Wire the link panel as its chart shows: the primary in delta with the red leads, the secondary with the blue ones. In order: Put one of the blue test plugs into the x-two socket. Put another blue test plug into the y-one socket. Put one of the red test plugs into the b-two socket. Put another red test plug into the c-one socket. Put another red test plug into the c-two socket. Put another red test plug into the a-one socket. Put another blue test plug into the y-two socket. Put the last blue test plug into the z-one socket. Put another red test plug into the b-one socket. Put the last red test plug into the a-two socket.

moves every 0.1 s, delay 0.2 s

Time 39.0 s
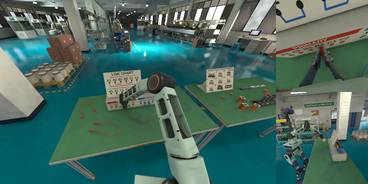C537 R472670414490584553598499519011e527553334

R500501503
R500501501
R500500499
R500500499
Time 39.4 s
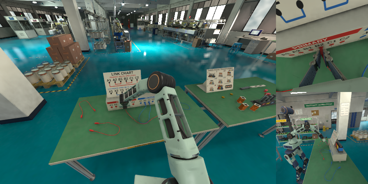C537 R472670413490584554598500519011e527552333

hold
hold
R500500499500501500516
hold
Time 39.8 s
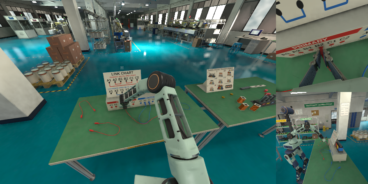C537 R472670413490583554598500519011e527552333

R501500499500500500500
R501500500
hold
hold
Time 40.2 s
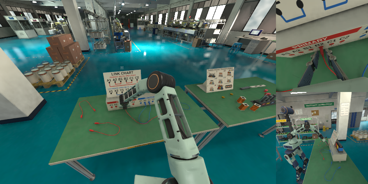C537 R472670413490583554598500519028e527552333

R500499500
R500498499
R501495496
R503492493
R510488490500503500500
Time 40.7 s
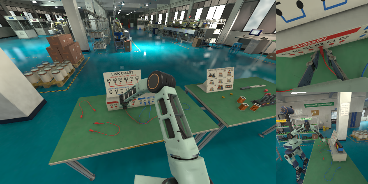C537 R472670412490583554598500519028e527551332

R519485489500507500500e510483491
R531484490500511500500
R545486491500516500500
R556489493500521500500
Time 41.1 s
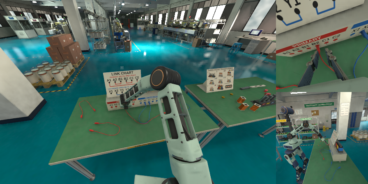C537 R480663407495583555600500509028e531543328

R561490495500523500500
R564492497499524499500
R566495497499525499500
R565500497500525499500
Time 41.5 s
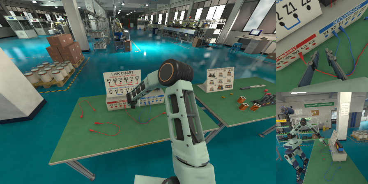C537 R507659405513583554597500476028e537536323

R565504498500524499500
R564508498500524499500e516506505
R564512498500524499500
R562514498500524499500
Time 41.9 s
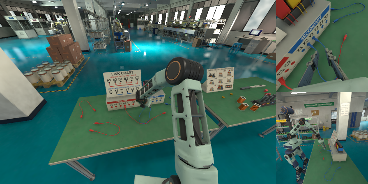C537 R535660403532583546582500442028e543536323

R559514498500522500500
R551512499501519500500
R541510499500515499500
R527507499500511499500
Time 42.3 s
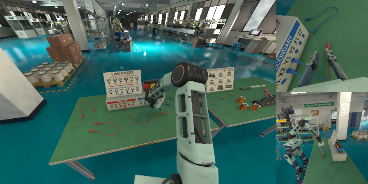C537 R561666402545583533558500419028e550541326

R515503500500506500500
R506501500
hold
R500500500500500499500
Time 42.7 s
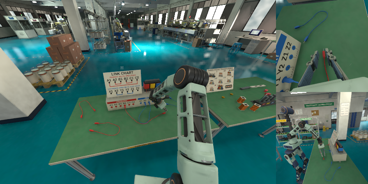C537 R569668402549583527549500413028e553544328

hold
hold
R499503500500502500500
R499507500500504500500
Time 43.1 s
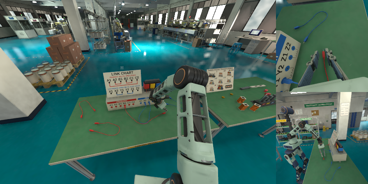C537 R569668402550582527549499413028e552544328

R499514500500507500500
R499520499500510500500
R499522500500509500500
R500520500500506500500
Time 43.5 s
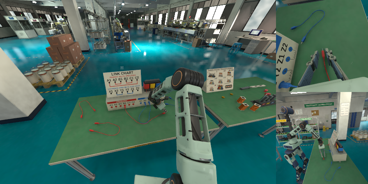C537 R569674401552582522540499408028e551550332

R500516500
R500512499
R500507500
R500504500
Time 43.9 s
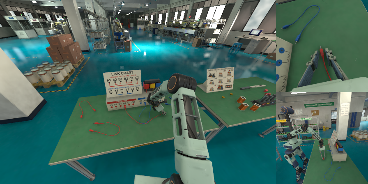C537 R569681401553582519534499406028e550556335

R500504500500500500472
hold
hold
hold
